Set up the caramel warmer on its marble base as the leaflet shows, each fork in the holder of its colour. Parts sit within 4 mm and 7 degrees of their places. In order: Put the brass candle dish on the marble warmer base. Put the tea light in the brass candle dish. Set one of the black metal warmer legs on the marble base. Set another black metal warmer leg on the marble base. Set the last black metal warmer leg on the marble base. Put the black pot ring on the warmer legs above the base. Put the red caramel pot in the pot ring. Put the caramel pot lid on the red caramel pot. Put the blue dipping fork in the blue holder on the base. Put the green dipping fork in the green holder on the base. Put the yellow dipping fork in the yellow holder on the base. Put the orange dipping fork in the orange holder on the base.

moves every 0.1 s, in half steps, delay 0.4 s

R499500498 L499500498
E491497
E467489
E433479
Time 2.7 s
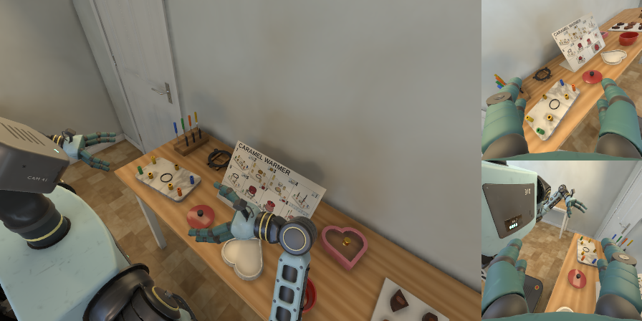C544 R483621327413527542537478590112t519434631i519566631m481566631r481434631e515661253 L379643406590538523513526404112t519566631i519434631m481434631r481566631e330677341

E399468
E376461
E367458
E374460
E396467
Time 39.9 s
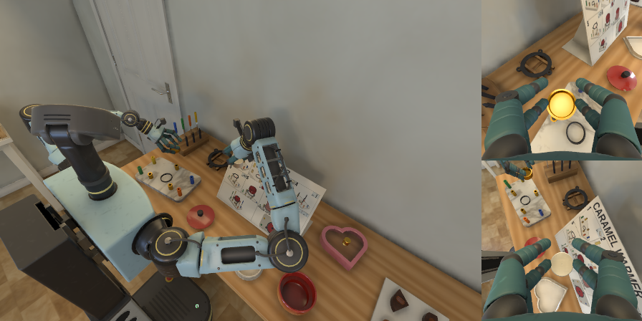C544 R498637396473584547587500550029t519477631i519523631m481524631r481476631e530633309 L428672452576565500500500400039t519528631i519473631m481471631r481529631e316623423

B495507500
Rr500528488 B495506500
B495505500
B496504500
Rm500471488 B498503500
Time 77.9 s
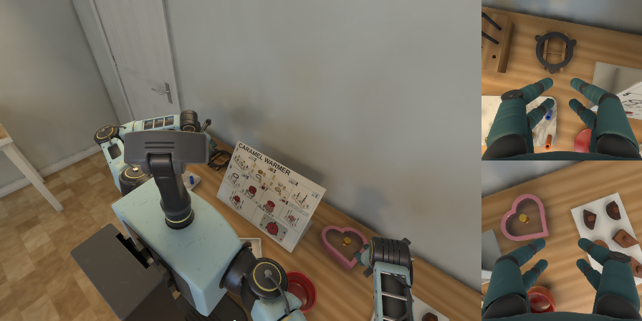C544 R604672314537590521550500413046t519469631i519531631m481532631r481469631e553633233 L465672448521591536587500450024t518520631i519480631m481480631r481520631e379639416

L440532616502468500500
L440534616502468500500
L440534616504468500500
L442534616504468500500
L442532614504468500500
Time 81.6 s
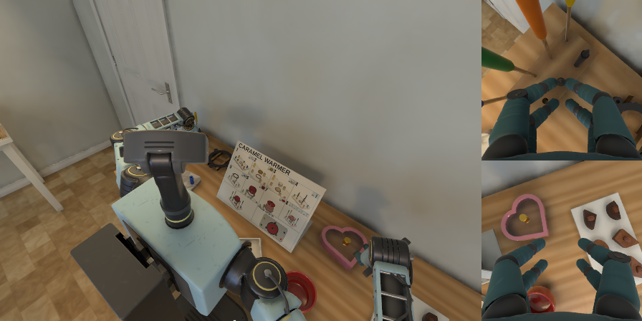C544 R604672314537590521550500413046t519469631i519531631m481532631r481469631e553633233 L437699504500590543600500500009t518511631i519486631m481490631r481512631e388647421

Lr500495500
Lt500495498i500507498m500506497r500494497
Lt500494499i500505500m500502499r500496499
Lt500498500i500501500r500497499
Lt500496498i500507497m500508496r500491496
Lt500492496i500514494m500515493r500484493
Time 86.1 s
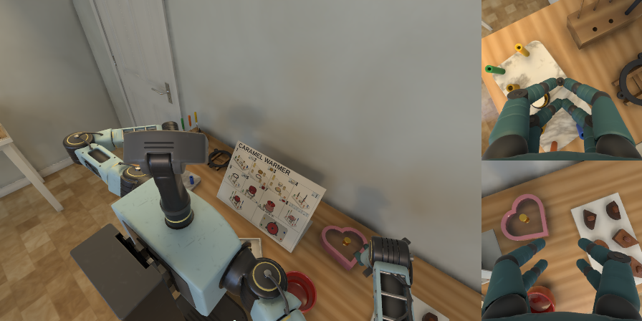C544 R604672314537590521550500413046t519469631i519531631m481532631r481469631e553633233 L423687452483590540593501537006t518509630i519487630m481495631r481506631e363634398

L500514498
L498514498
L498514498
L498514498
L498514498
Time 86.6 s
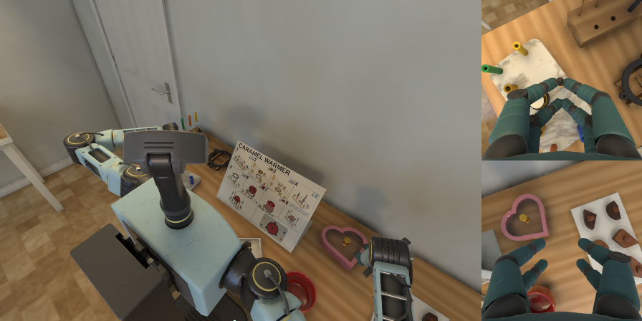C544 R604672314537590521550500413046t519469631i519531631m481532631r481469631e553633233 L423690452483590540593501537006t518509630i519487630m481495631r481506631e364634399

L498514498
L498514498
L500514498
L500516498
L498512498
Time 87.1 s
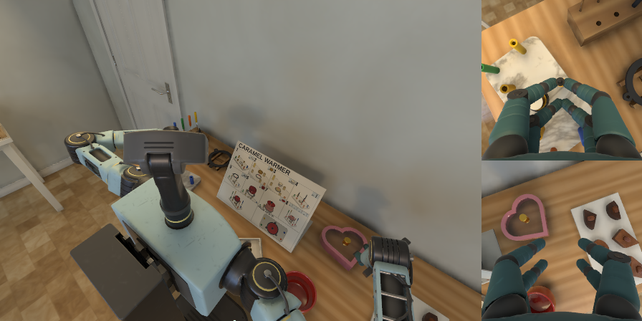C544 R604672314537590521550500413046t519469631i519531631m481532631r481469631e553633233 L423693452483590540593501537006t518509630i519487631m481495631r481506631e364634399

hold
hold
hold
hold
hold
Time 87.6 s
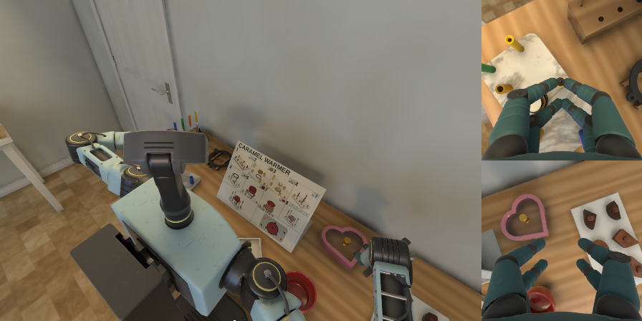C544 R604672314537590521550500413046t519469631i519531631m481532631r481469631e553633233 L423696452483590540593501537006t518509630i519487631m481495631r481506631e364634399

L498502500
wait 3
Lt500495498i500509496m500510495r500490495
Lt499500500i500499500m500499500r500500501
L500502500t500502500i500498500m500498500r500502500
Lt500504500i500496500m500496500r500504500
Lt500511500i500490500m500487500r500513499
Lt500511500i500490500
Lt500506500i500496500
Li500502500
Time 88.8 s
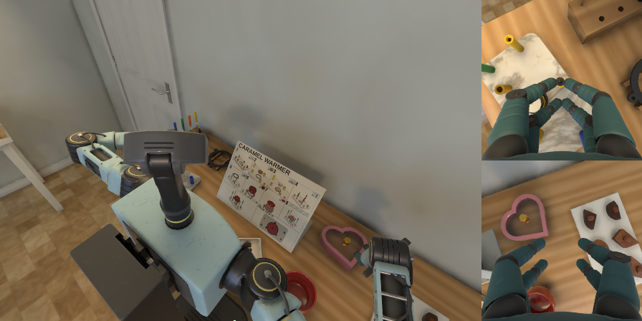C544 R604672314537590521550500413046t519469631i519531631m481532631r481469631e553633233 L423696452483590540593501537011t518511631i519484631m481493631r481508632e364634399

hold
hold
hold
hold
hold
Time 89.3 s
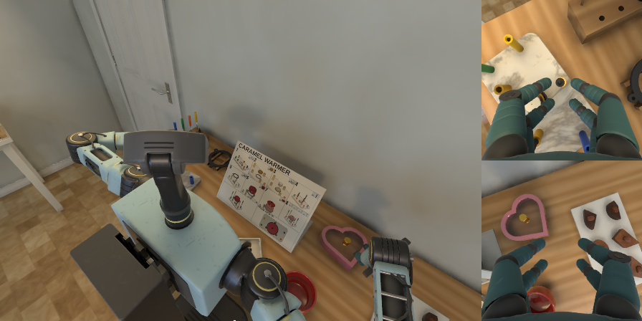C544 R604672314537590521550500413046t519469631i519531631m481532631r481469631e553633233 L423696452483590540593501537025t518520631i519479631m481481632r481520631e364634399

L498466498
L500434500
L504404512500502502500
L509394530500504502500
L522404563500512500500
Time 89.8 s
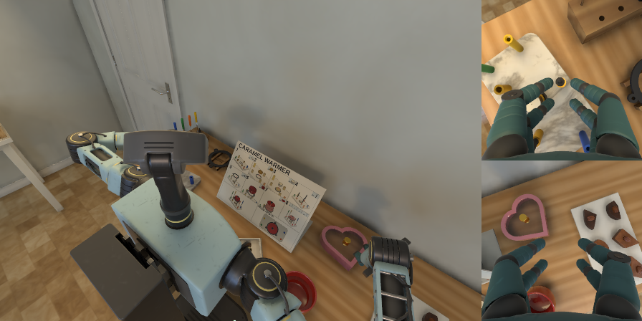C544 R604672314537590521550500413046t519469631i519531631m481532631r481469631e553633233 L423696452483590540593501537024t518520631i519480631m481480632r481520631e364634399

L532422593500518500500
L542446618500522500500
L545464632500524500500
L547482638500524498500
L549496638502526498500e577522569
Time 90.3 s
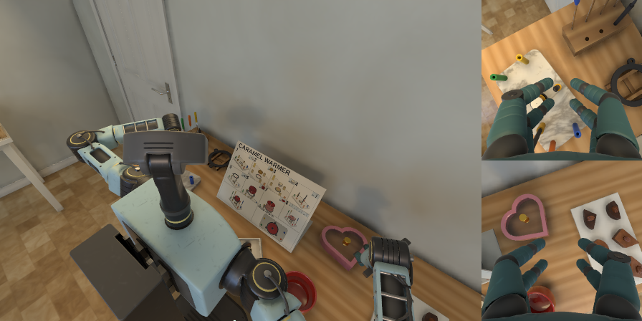C544 R604672314537590521550500413046t519469631i519531631m481532631r481469631e553633233 L426677460484590540594502533024t518520631i519480631m481480632r481520631e367635404

L549512638502526498500e580516561
L547528636504526500500
L545548630504524500500
L541566620504522500500
L534574601504520500500
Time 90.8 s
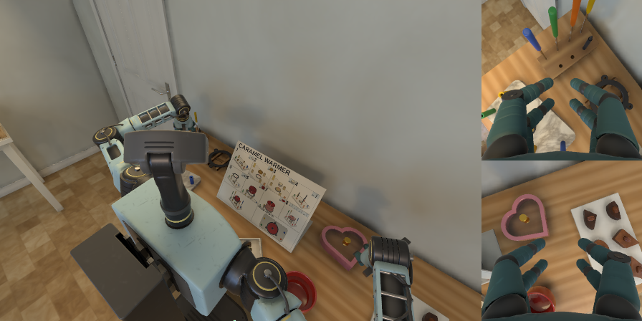C544 R604672314537590521550500413046t519469631i519531631m481532631r481469631e553633233 L435674487492591541599501517024t518520631i519480631m481480632r481520631e382640418

L525570581504516500500
L516550553
L507528526504506500500
hold
hold
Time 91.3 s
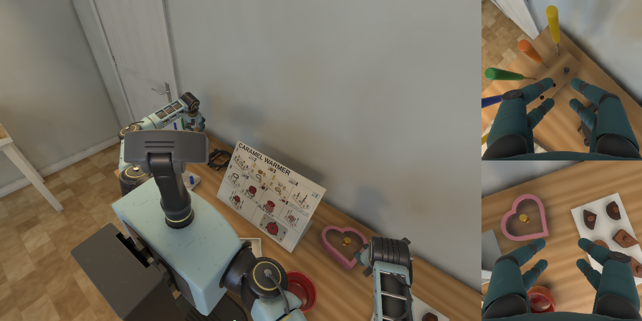C544 R604672314537590521550500413046t519469631i519531631m481532631r481469631e553633233 L444685510498591541600501503023t518520631i519480631m481480632r481520631e398644427

hold
hold
L500516500502500500500
L502532500502500498500
L502542500
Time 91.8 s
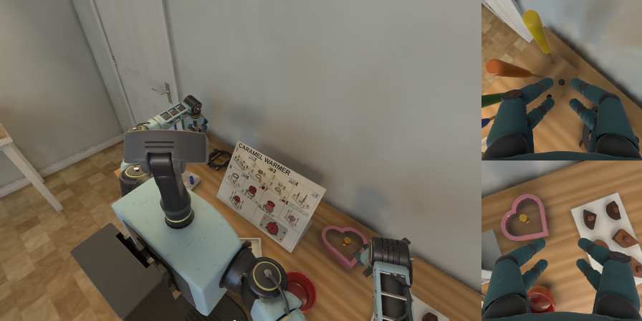C544 R604672314537590521550500413046t519469631i519531631m481532631r481469631e553633233 L445689514500590543600501500023t518520631i519480631m481480632r481520631e401645427

L500544500
L498540498
L498538498
hold
L498514498
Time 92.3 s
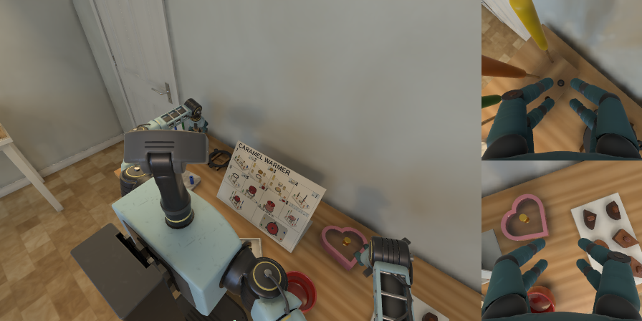C544 R604672314537590521550500413046t519469631i519531631m481532631r481469631e553633233 L445693514500590543600500500023t518520631i519480631m481480632r481520631e401647427

hold
hold
hold
hold
hold
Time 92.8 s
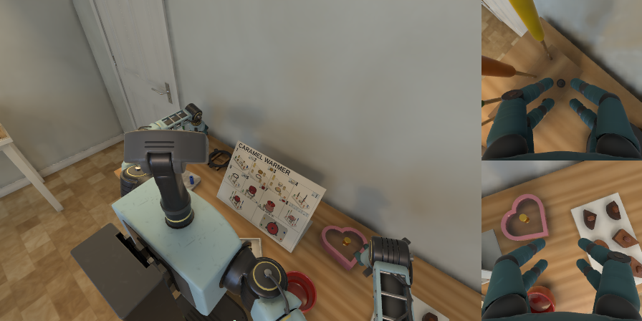C544 R604672314537590521550500413046t519469631i519531631m481532631r481469631e553633233 L445699514500590543600500500023t518520631i519480631m481480632r481520631e401649427

L500498498
L500496498
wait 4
L498500496t500496500i500504500m500506499r500495500
L498502496500502500500
Lm500506500r500495500
Lt500496500i500504500m500505500r500495500
Lt500496500i500504500m500505500r500495500
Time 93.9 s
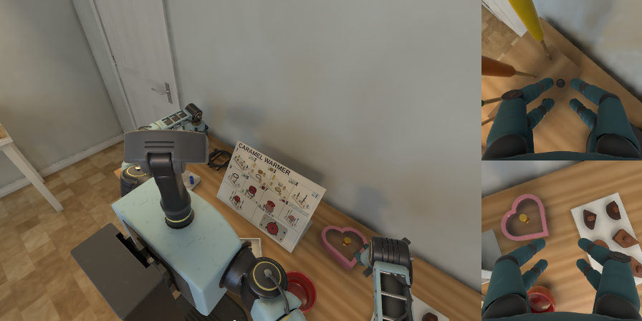C544 R604672314537590521550500413046t519469631i519531631m481532631r481469631e553633233 L445699514500590543600500500023t518520631i519480631m481481632r481520631e401649427

Li500504500m500505500r500495500
Lt500496500i500504500m500505500r500495500
Lt500496500i500504500m500505500r500495500
Lt500501500i500499500m500505500r500495500
Lr500495500
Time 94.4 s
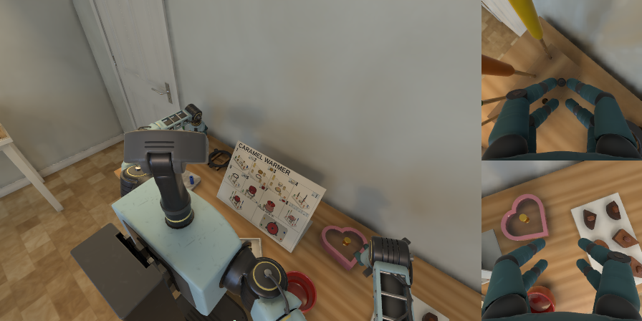C544 R604672314537590521550500413046t519469631i519531631m481532631r481469631e553633233 L445699514501590543600500499011t518513631i519486631m481489631r481512631e401649427

Lt500497499i500506498m500504498r500496498
Lt500491497i500513495m500510494r500490494
Lt500487495i500519492m500516491r500484491
Li500518492m500516491r500484491
L498494498
L498472498
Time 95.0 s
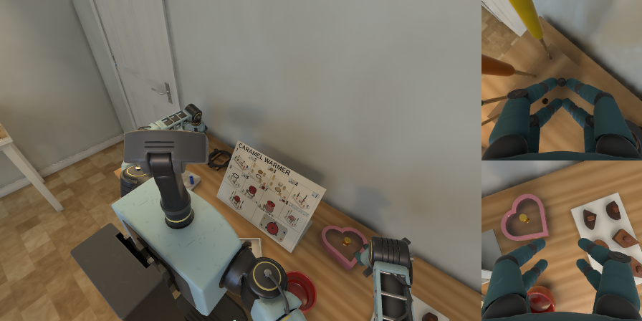C544 R604672314537590521550500413046t519469631i519531631m481532631r481469631e553633233 L445699514501590543600500499010t518513631i519486631m481494632r481507632e401649427

L500446498
L500422496
L496414492500498500500
L485418473500488500500
L470430451500476500500
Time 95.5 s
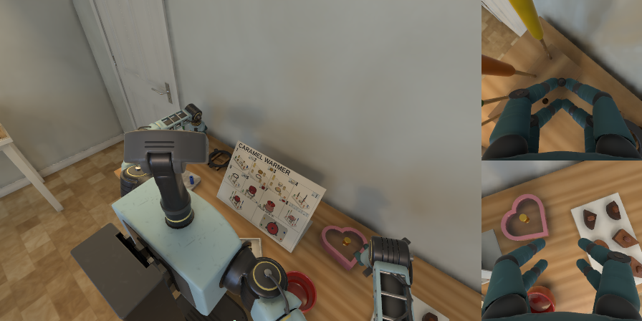C544 R604672314537590521550500413046t519469631i519531631m481532631r481469631e553633233 L445698514501590543600500499006t518511630i519488631m481495630r481506630e401648427

L453456426500464500500
L441476410500454500500
L436492401500450500500
L434500397498448502500
L432504395498448502500
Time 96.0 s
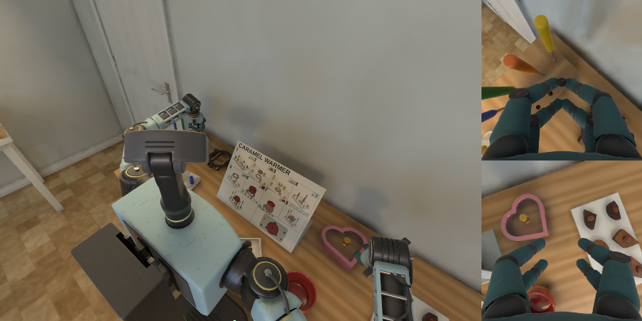C544 R604672314537590521550500413046t519469631i519531631m481532631r481469631e553633233 L443684511499590543600500504006t518511630i519488631m481495630r481506630e398644426

L432504395498446500500
L432504395498446500500
L432502395498446500500
L432504395498446500500
L434502395498446500500
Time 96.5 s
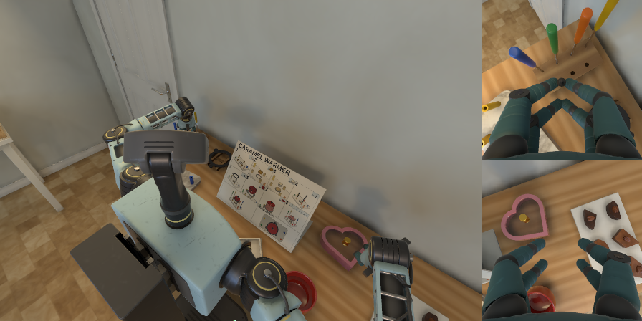C544 R604672314537590521550500413046t519469631i519531631m481532631r481469631e553633233 L431681492485590541594500535006t518511630i519488631m481495630r481506630e383642419

L434504395498446500500
L432504395498448502500
L432504397498448502500
L432504397498448500500e460480438
L432502397498446500500e459484432
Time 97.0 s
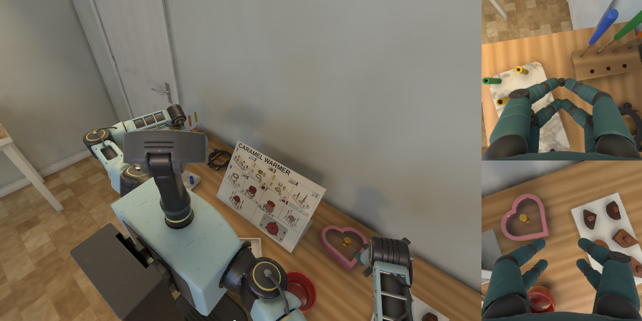C544 R604672314537590521550500413046t519469631i519531631m481532631r481469631e553633233 L417682470471590533573499569006t518511630i519488631m481495630r481506630e370637407

L434506399498448500500
L443518412498454500500
L455528430498464500500
L472526455498476500500
L485516475
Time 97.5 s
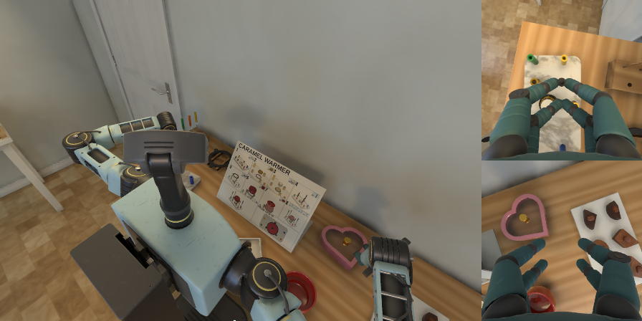C544 R604672314537590521550500413046t519469631i519531631m481532631r481469631e553633233 L403683450461590521545499589006t518511630i519488631m481495630r481506630e361632394

hold
hold
hold
hold
L500500500
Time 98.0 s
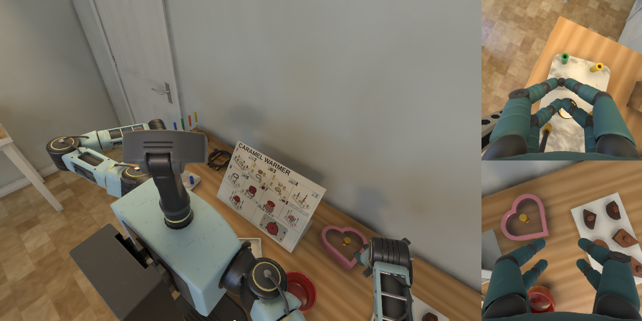C544 R604672314537590521550500413046t519469631i519531631m481532631r481469631e553633233 L396686439458590512527499596006t518511630i519488631m481495630r481506630e358630387

L500504500
L500508502
L500512500
L500512500
L498514498
L498514498
L498514498
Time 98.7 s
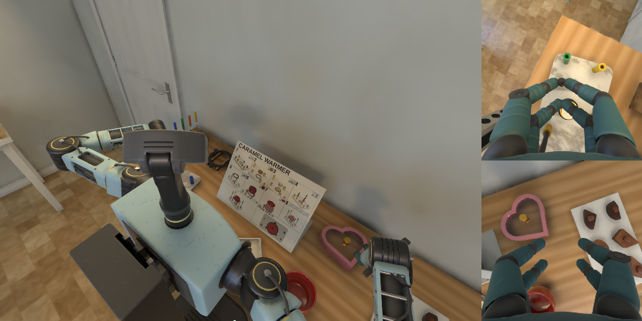C544 R604672314537590521550500413046t519469631i519531631m481532631r481469631e553633233 L396688439458590512526500597006t518511630i519488631m481495630r481506630e358630388

L500514498
L500514500
L500514500
L498514500
L498514498
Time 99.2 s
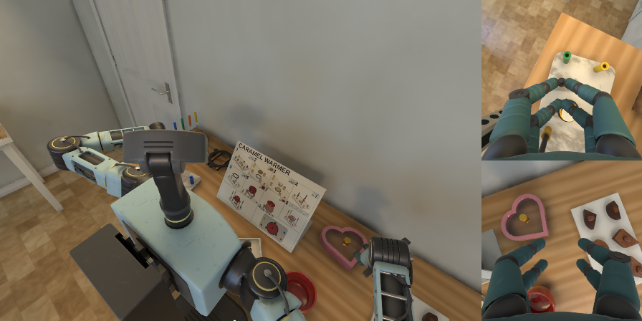C544 R604672314537590521550500413046t519469631i519531631m481532631r481469631e553633233 L396691439458590512526500597006t518511630i519488631m481495630r481506630e358630388

L500516498
L500514498
L500514498
hold
hold
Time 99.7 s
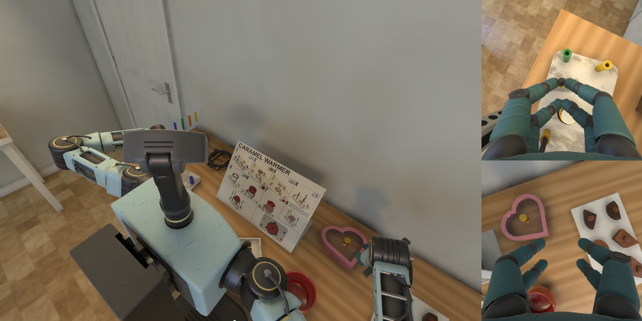C544 R604672314537590521550500413046t519469631i519531631m481532631r481469631e553633233 L396693439458590512526500597006t518511630i519488631m481495630r481506630e359630388

hold
hold
Lt500492496i500513494m500512494r500489494
Lt500497499i500505498m500504498r500496498
Lt500501500i500499500m500499500r500501500
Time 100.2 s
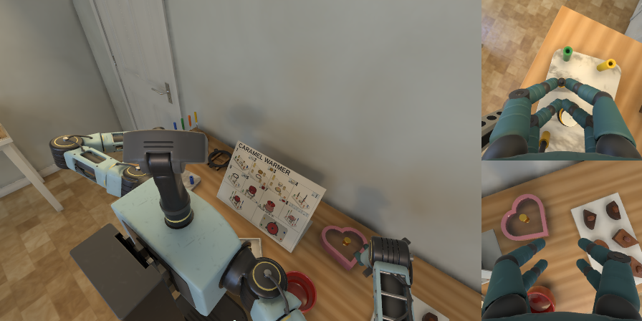C544 R604672314537590521550500413046t519469631i519531631m481532631r481469631e553633233 L396696439458590512526500597006t518511630i519488631m481495630r481506630e359630389

Lt500503500i500497500m500497500r500503500
Lt500505500i500495500m500495500r500505500
Lt500510500i500491500m500488500r500511500
Lt500507500i500494500m500488500
Lt500503500i500497500
Lm500495500r500504500
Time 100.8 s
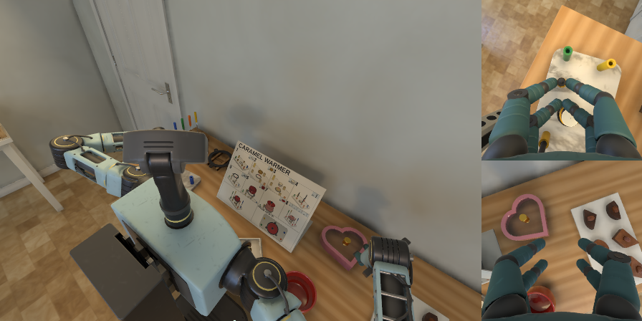C544 R604672314537590521550500413046t519469631i519531631m481532631r481469631e553633233 L396696439458590512526500597012t518514630i519485631m481492630r481509630e359630389

Lm500498501r500502501
hold
hold
hold
hold
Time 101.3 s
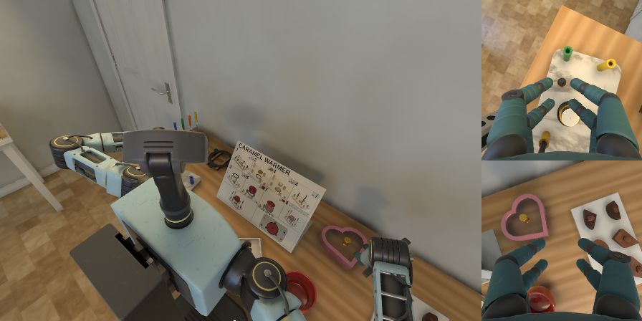C544 R604672314537590521550500413046t519469631i519531631m481532631r481469631e553633233 L396696439458590512526500597024t518520631i519480631m481481630r481519630e359630389

hold
L500468500t500503501i500497500m500497500r500503500
L502436500500502500500
L520412505500504498500
L544412512500506494500
L579440523500510490500
L611474532501512484500
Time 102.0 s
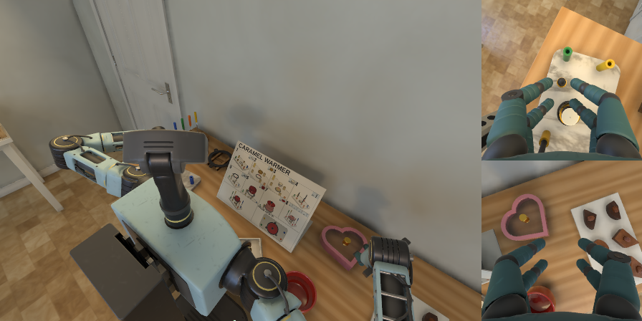C544 R604672314537590521550500413046t519469631i519531631m481532631r481469631e553633233 L396692439458590512526500596027t518522631i519478631m481479631r481521631e359630388

L631500539501516482500
L641512541501518480500
L640518543501518478500
L640522545501518478500
L638526553501518478500
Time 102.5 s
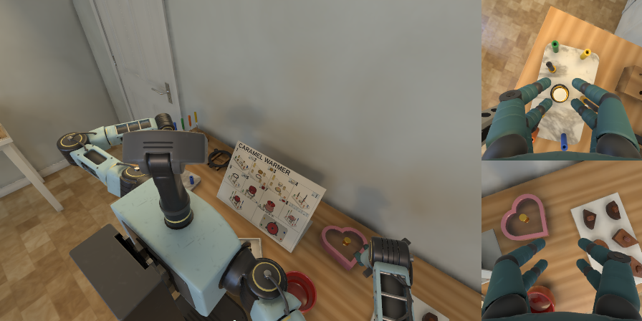C544 R604672314537590521550500413046t519469631i519531631m481532631r481469631e553633233 L409682443464592514531497595029t518522632i519477631m481477631r481523631e362632395

L634530559501518478500
L630534567501518476500e584530559
L623538573503518476500
L617542579503518478500
L613546584503518478500
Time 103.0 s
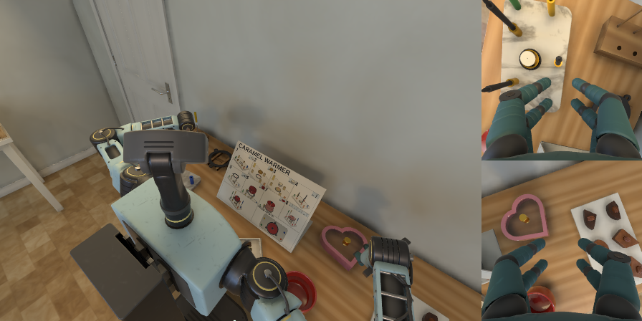C544 R604672314537590521550500413046t519469631i519531631m481532631r481469631e553633233 L440686454480597517543492590029t518522632i519477631m481477631r481523631e380641416

L609552590503518478500
L604554594503518478500
L600556596505516478500
L596554596505516480500
L587548587505514480500
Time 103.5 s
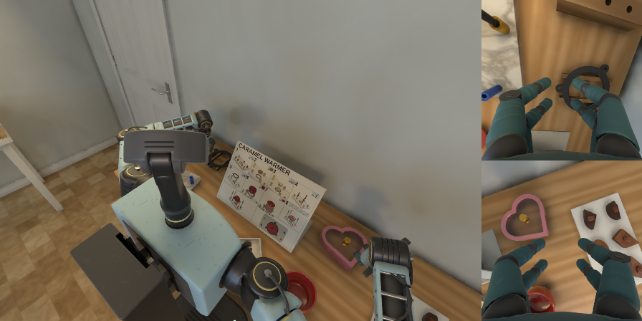C544 R604672314537590521550500413046t519469631i519531631m481532631r481469631e553633233 L464695470497598518552486585029t518523632i519477631m481477631r481523631e397647426

L573540573505512484500
L548528548504508488500
hold
hold
hold
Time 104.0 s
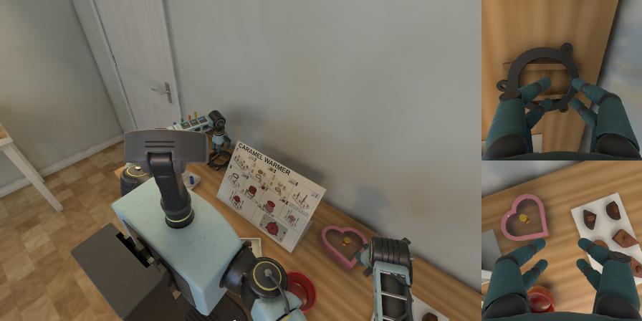C544 R604672314537590521550500413046t519469631i519531631m481532631r481469631e553633233 L483705488511598518558479579029t518523632i519477631m481477631r481523631e417652429

hold
hold
hold
L498498500
L498508500
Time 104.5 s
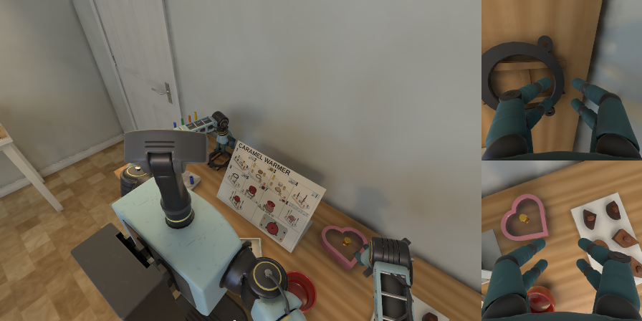C544 R604672314537590521550500413046t519469631i519531631m481532631r481469631e553633233 L486707491514597519559476577029t518523632i519477631m481477631r481523631e421653429

L498524502
L498540502
L498546502
L498538500
hold
L498510498
hold
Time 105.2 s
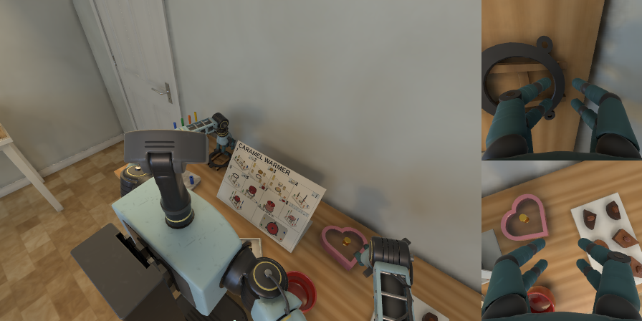C544 R604672314537590521550500413046t519469631i519531631m481532631r481469631e553633233 L486710492514597519559476577029t518523632i519477631m481477631r481523631e422654429

hold
hold
Lt500494500i500505500m500506500r500494500
hold
Lt500494500i500505500m500506500r500494500
